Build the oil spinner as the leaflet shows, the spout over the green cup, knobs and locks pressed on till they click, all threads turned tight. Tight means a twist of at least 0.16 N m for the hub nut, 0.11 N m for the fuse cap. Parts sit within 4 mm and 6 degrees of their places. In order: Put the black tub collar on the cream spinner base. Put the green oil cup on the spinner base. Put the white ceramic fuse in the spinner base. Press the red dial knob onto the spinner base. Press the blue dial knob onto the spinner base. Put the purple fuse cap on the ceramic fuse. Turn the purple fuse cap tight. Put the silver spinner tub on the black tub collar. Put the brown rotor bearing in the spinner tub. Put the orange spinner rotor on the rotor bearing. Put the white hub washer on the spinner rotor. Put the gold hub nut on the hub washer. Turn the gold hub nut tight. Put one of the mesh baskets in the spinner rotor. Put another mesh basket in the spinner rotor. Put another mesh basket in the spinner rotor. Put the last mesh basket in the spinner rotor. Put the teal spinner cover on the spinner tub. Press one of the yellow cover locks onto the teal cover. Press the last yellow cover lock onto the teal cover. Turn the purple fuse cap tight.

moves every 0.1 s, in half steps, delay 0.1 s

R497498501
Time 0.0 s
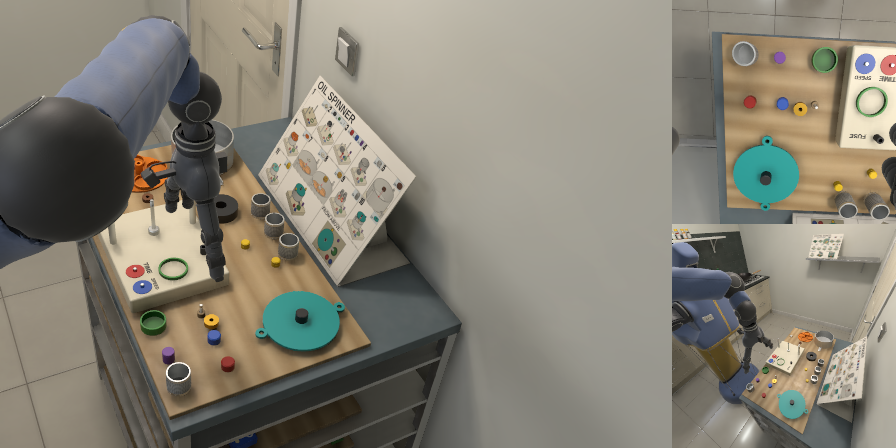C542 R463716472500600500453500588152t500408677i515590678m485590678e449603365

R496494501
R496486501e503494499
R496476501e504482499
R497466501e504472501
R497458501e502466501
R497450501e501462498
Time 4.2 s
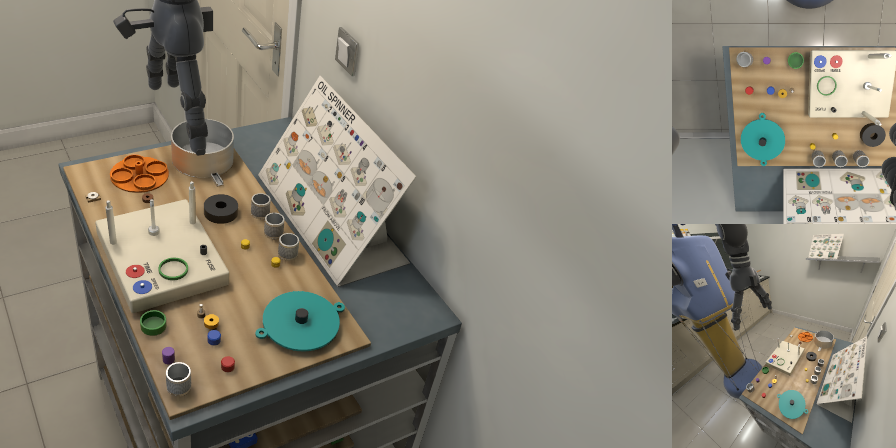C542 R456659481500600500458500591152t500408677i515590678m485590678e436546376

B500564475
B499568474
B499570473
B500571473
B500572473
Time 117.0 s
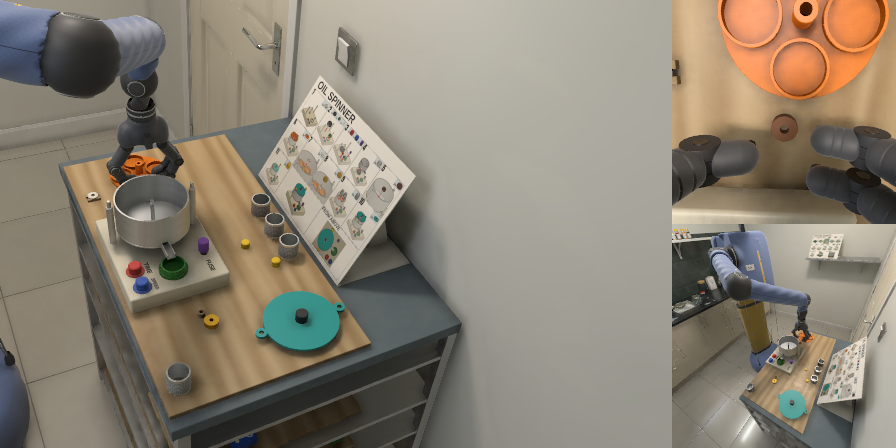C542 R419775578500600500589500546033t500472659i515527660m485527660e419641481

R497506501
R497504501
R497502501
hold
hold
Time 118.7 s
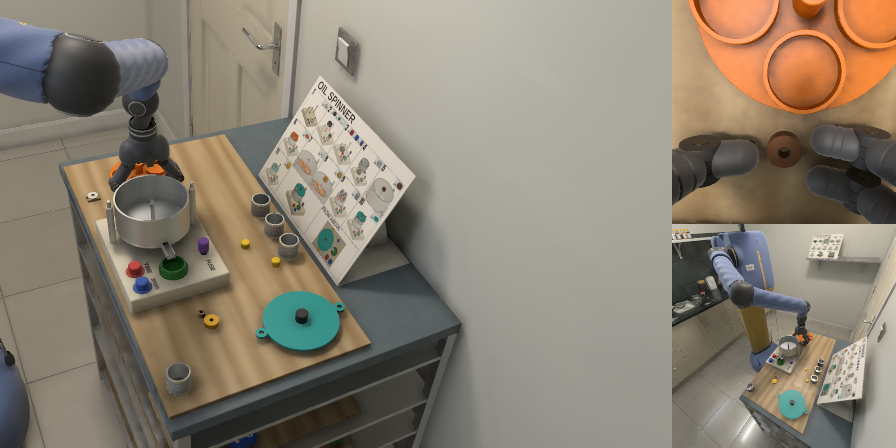C542 R419786578500600500589500545033t500472659i515527660m485527660e418650482

Rt500504500i500495500
Rt500503500i500495500m500495500
R497498501i500495500m500495500
Rt500503500i500495500m500495500
Rt500503500i500495500m500495500
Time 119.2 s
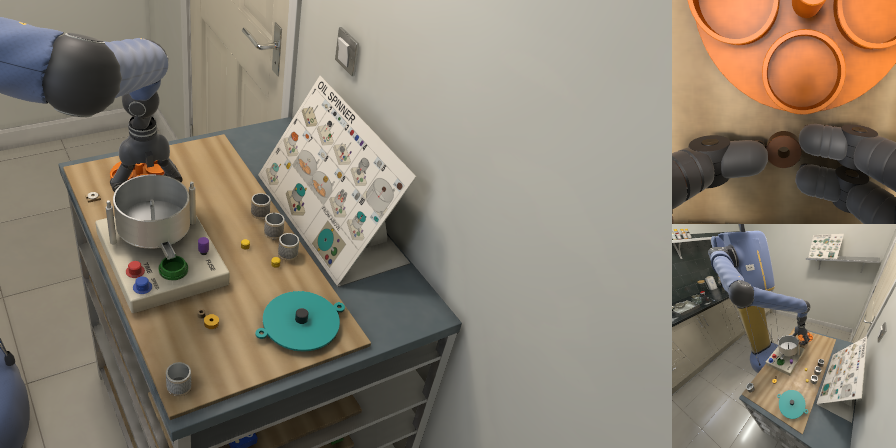C542 R419786578500600500589500545018t500478658i515518660m485519660e418650482

Rt500504500i500495500m500495500
Rt500504500i500495500m500495500
Rt500500499i500500499m500500499
Rt500501498i500499499m500500499
hold
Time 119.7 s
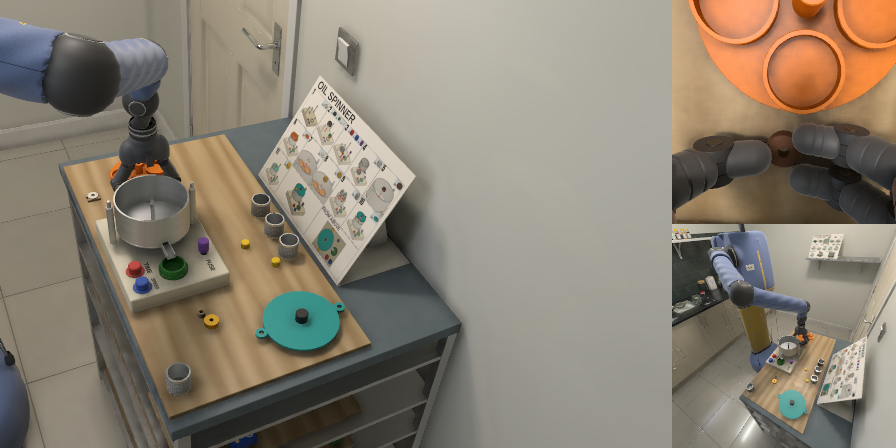C542 R419786578500600500589500545013t500480659i515515660m485515660e418650482

Rt500503499i500498499m500498500
hold
hold
R497488501
R497474501
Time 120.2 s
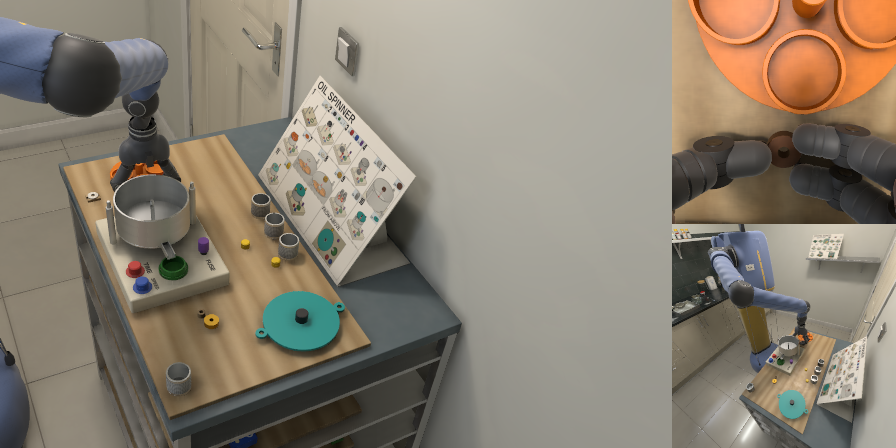C542 R419786578500600500589500545013t500480659i515515660m485515660e418650482

R499450502500496500500
R499428502500492500500
R498406499500486500500
R499394497500482500500e504428487
R503396484497480501500
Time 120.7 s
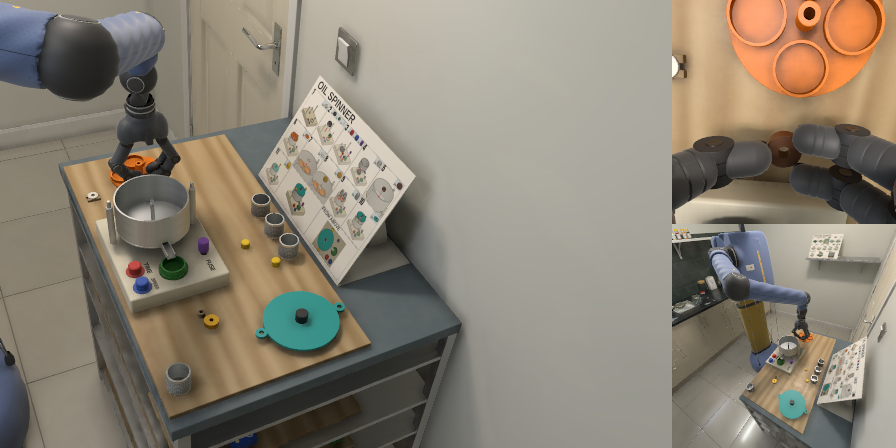C542 R419769577501600501586499552013t500480659i515515660m485515660e419641479

R506408468497480501500
R513424448499480502500e491442440
R519442430499480502500e487452426
R523462413499480502500e482466416
R526476403500480500500e477476410
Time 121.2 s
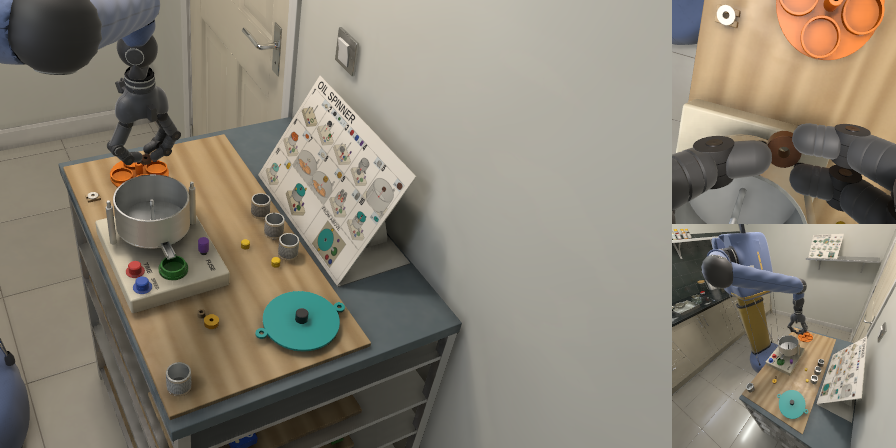C542 R423748564500600500574499567013t500480659i515515660m485515660e417624466

R524492405498480499500e477488412
R522498415498480499500e478492427
R516510434497482501500e482502446
R511518453498486499500e487508462
R504520474498492499500
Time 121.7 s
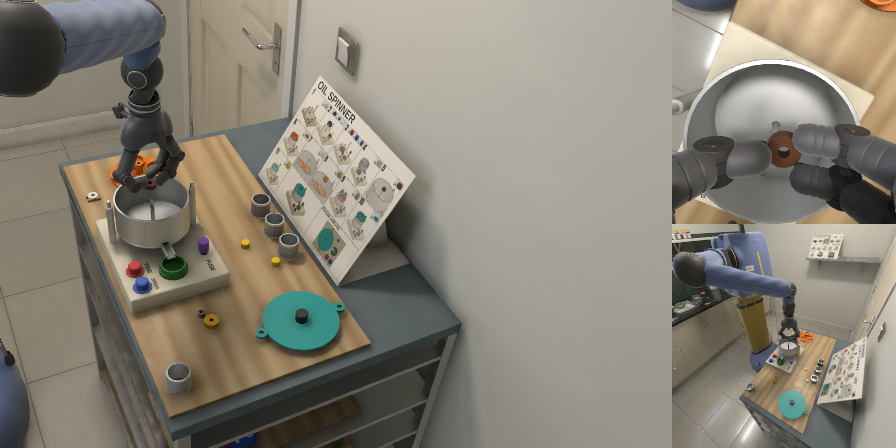C542 R429749541500600500561500579013t500480659i515515660m485515660e411620445

R501514492
hold
hold
hold
R497498501
hold
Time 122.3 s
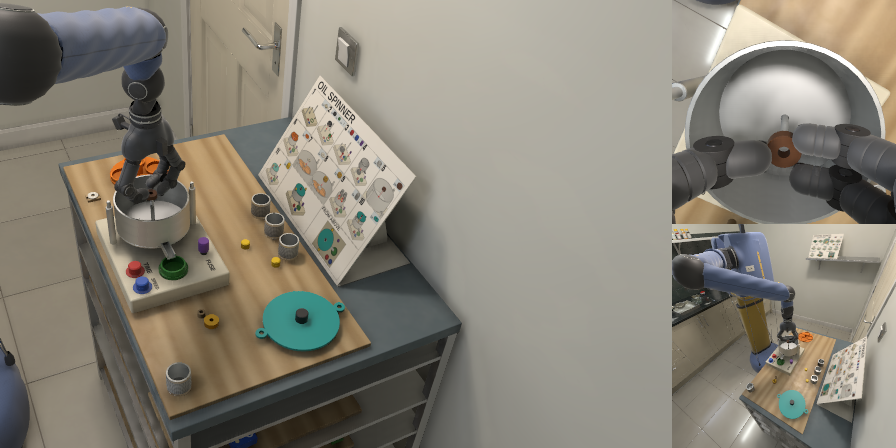C542 R430751539500600500560500580013t500480659i515515660m485515660e411621443

R497500501499500497500
R497504503500500494500
R497506503499500496500
R497508501
R497508501
R497508501t500502499m500497498
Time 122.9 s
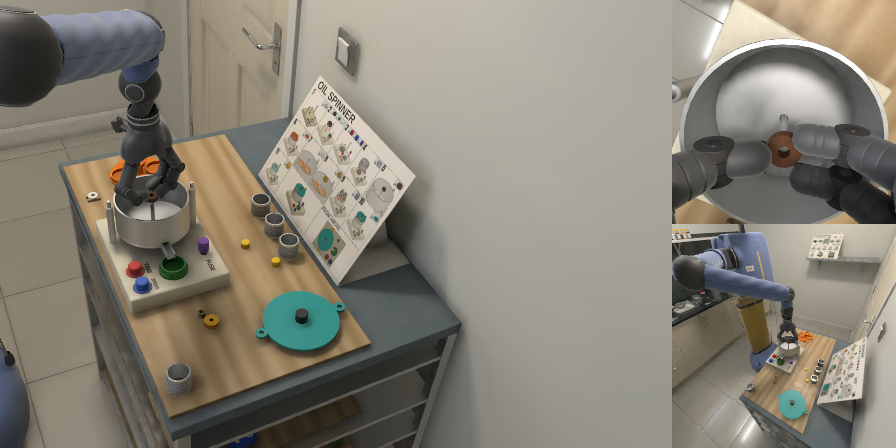C542 R430753539503600499559499580013t500480659i515515660m485515660e411622443

hold
hold
hold
R497506503
R497516503
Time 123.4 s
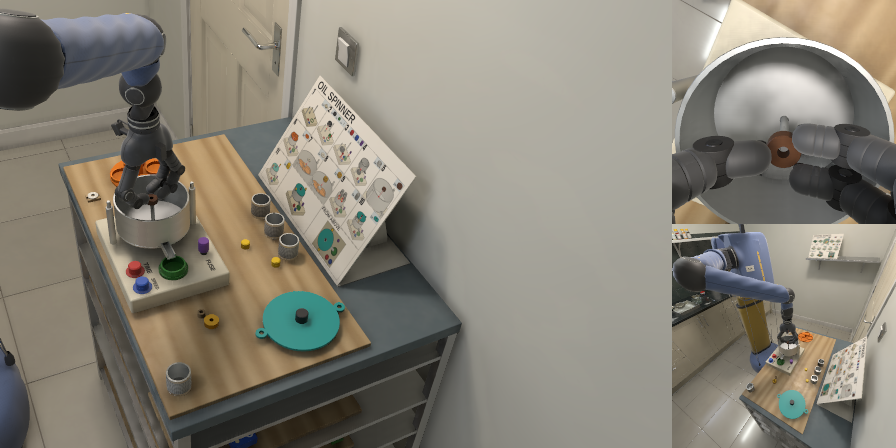C542 R430755539503600499559499580013t500480659i515515660m485515660e411623443

R497524501
R497526501
R497522501
R497514501e501508503
hold
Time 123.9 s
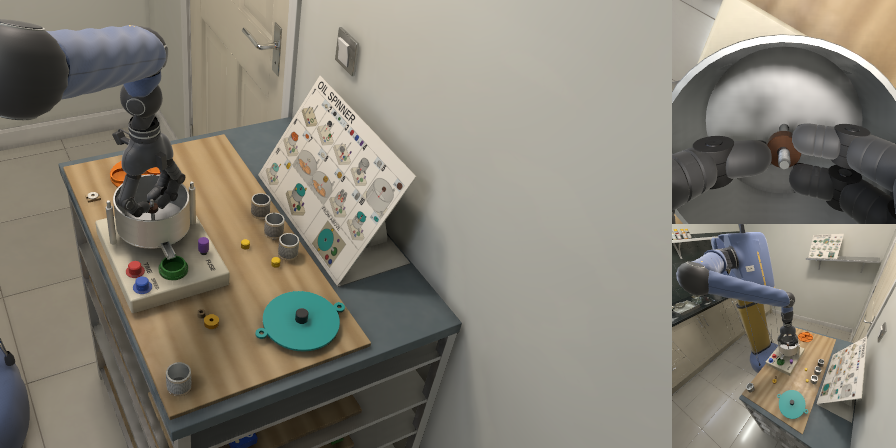C542 R430761539503600499560499580013t500480659i515515660m485515660e411628444

hold
R497498501
hold
Rt500502499i500499500m500498499
Rt500501500m500499500
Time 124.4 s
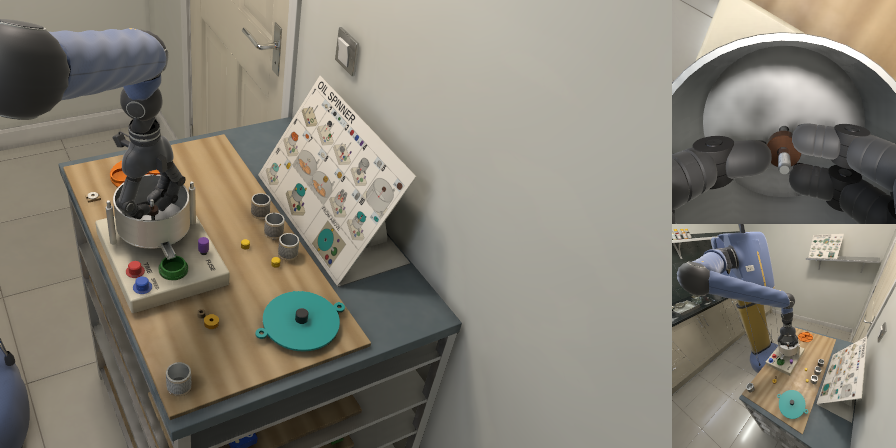C542 R430762539503600499559499580013t500480659i515515660m485515660e412627445

Rt500499500i500501500m500501500
Rt500497500i500502500m500502500
Rt500496500i500504500m500504500
Rt500499500i500504500m500504500
Ri500503500m500503500
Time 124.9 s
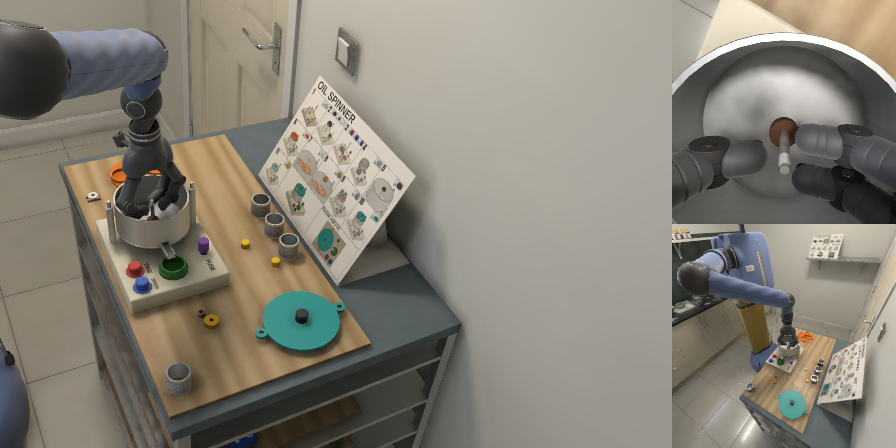C542 R430762539503600499559499580018t500477659i515517660m485518660e412627445

Ri500502500
Rt500501500
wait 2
R497486503t500498500i500503500m500503500
R496470505
R493454515i500502500
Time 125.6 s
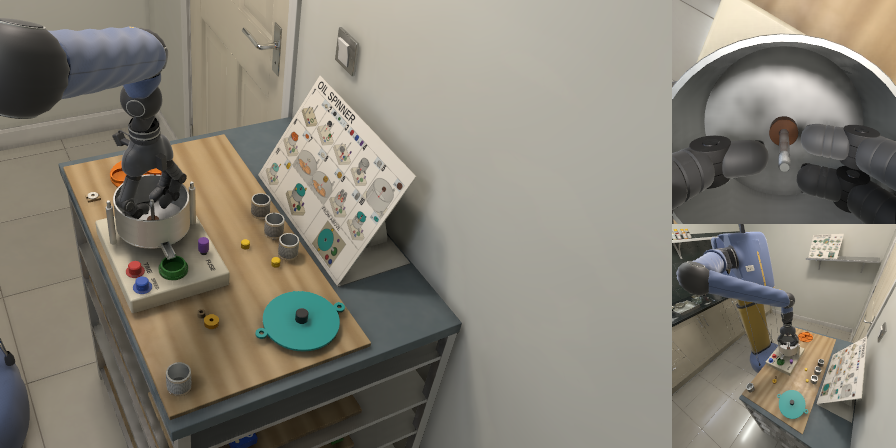C542 R430760539503600499560499580022t500477659i515521660m485521660e412627445

R490444530
R481452557e512476540
R470468583499500502500e519486568
R464488606e525502589
R461506616e526518606
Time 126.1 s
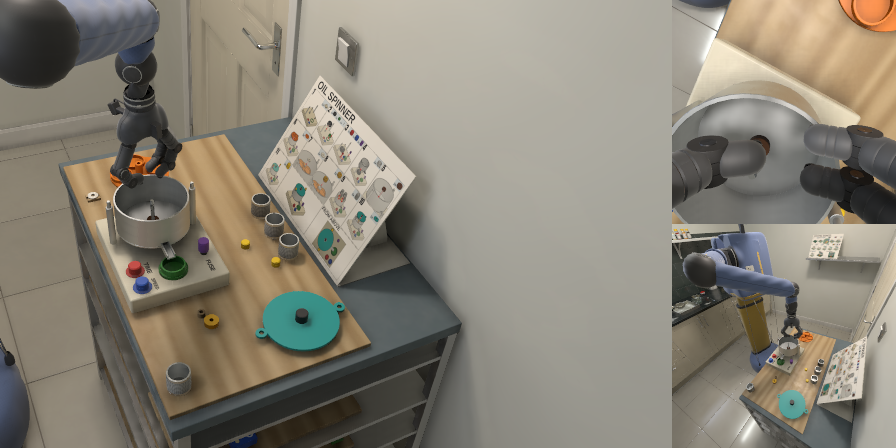C542 R425750553503600499559499580024t500476659i515522660m485522660e414621453

R457516621e524526611
R458522619501500503500e518534605
R459530617e512536608
R461538611e509542604
R465546598e504546596
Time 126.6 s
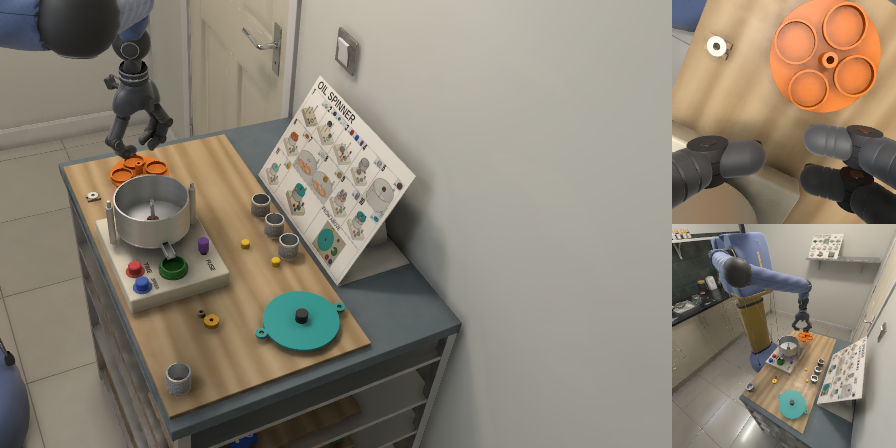C542 R415756584501600499560500580024t500476659i515522660m485522660e419627483

R471558581502500501500
R480560552
R490552530
R492542512
R496524505
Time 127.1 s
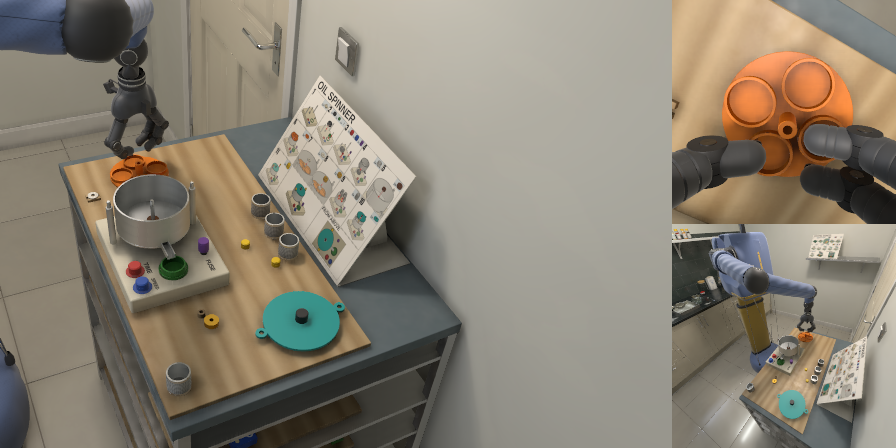C542 R410771600500600499560500580024t500476659i515522660m485522660e419639502

R497510501
hold
hold
hold
R499506502e499504502
R497518501e499510504
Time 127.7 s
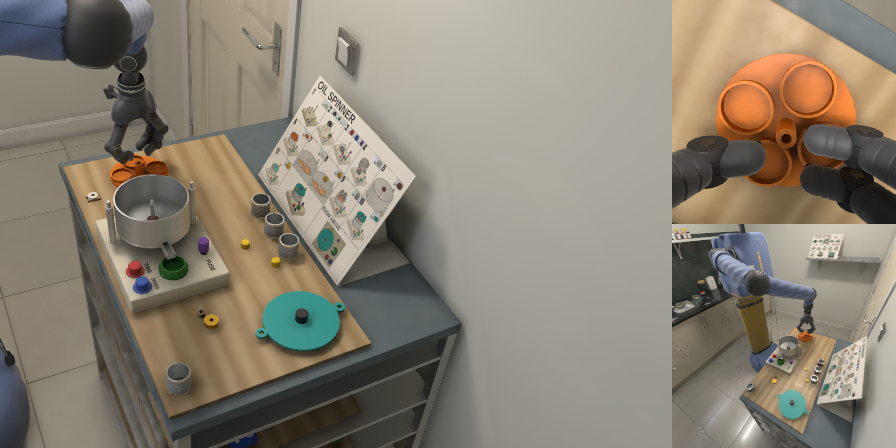C542 R409773600500600500560500580024t500476659i515522660m485522660e419642503

R497532501e497524508
R497538501e497526508
R497532501
R497520501
hold
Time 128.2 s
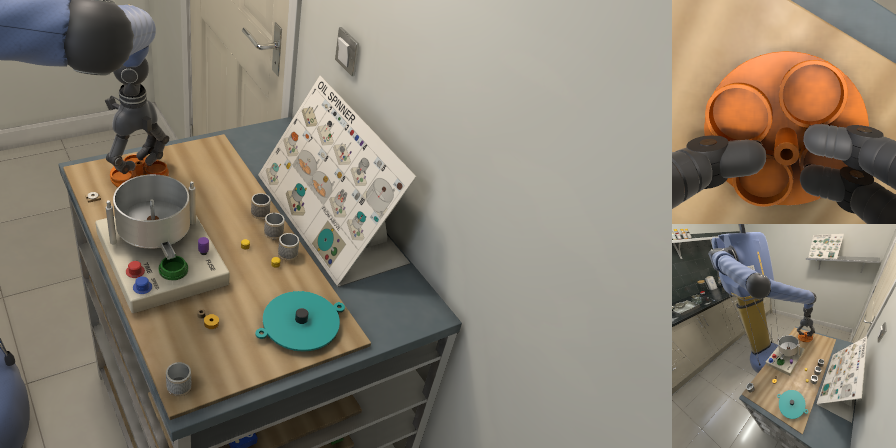C542 R410781600500600500560500580024t500476659i515522660m485522660e418647504

R497500503
hold
R497498501
hold
hold
Rt500506500i500495500m500495500
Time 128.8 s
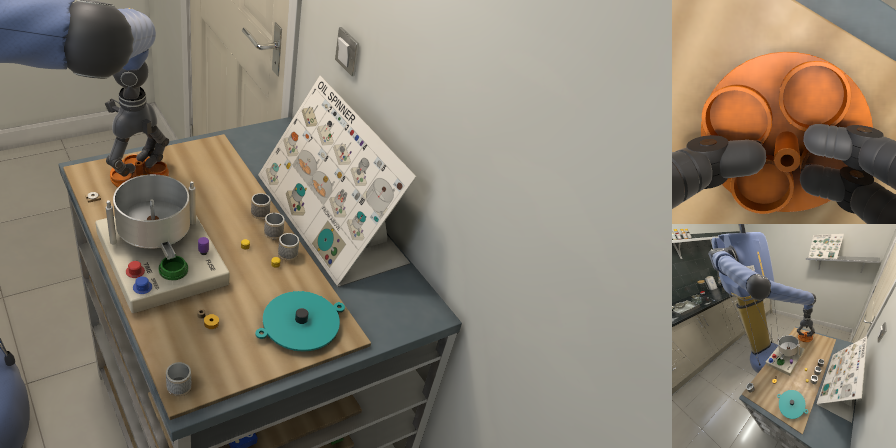C542 R409783600500600500560500580024t500476659i515522660m485522660e418648504

hold
Rt500505500i500495500m500495500
Rt500503500i500495500m500495500
Rt500503500i500495500m500495500
Rt500503500i500495500m500495500
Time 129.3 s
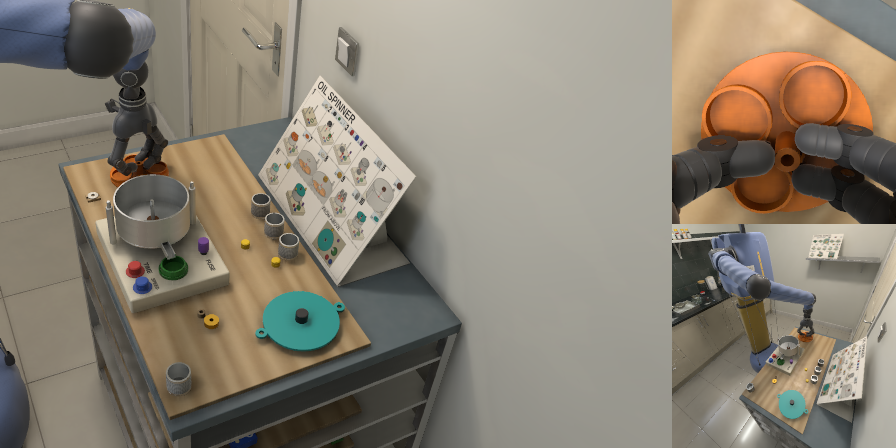C542 R409783600500600500560500580011t500483659i515516660m485516660e418648504

Rt500504500i500495500m500495500
Rt500499500i500499500m500499500
Rt500501498i500499499m500499499
Rt500504496i500497497m500497497
Rt500506496i500496497m500496497
hold
R497490501t500505498i500496499m500496499
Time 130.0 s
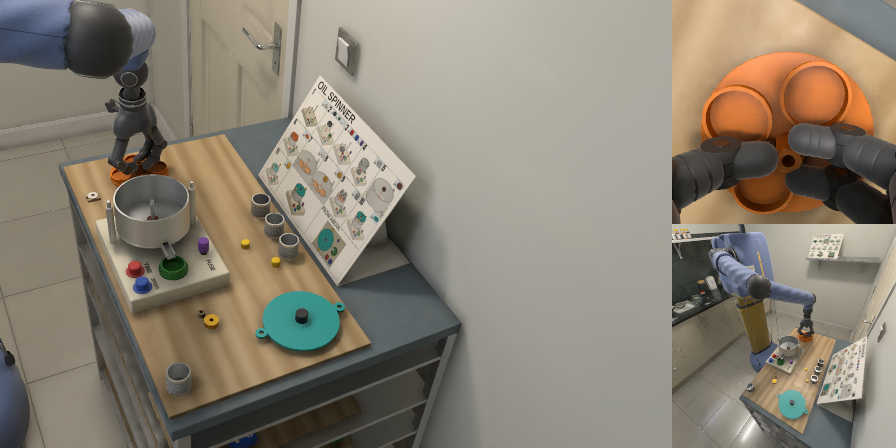C542 R410783600500600500560500580005t500485658i515512659m485512659e418648504

R497478501
R497456501
R497430503t500505498i500495498m500495498
R500408500e504442487
R499396496e504432482
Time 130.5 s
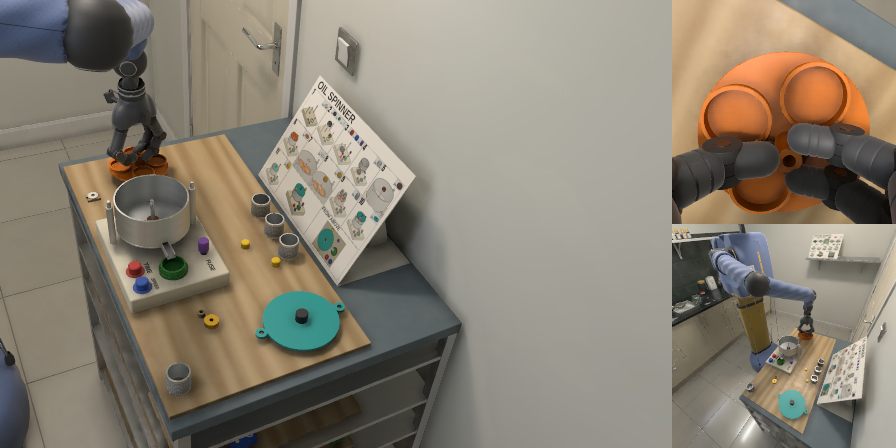C542 R409774600501600500560499580004t500485658i515511660m485512660e419643503

R505398485e503432472
R509412467e502440456
R517426442
R525442420e497452415
R531462403e491438413
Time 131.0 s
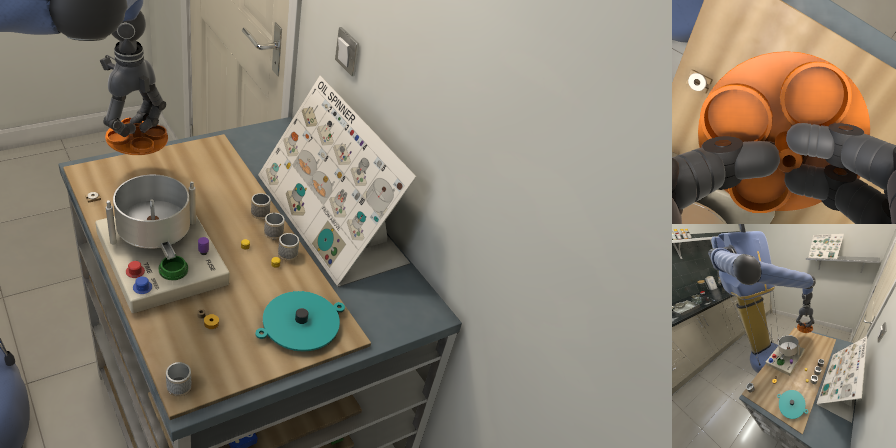C542 R412750593501600500560499580004t500485658i515511660m485512660e419625492

R534474391e487440407
R537482384e484464391
R536494381e481488388
R534496385e477494391
R532496397e476498401
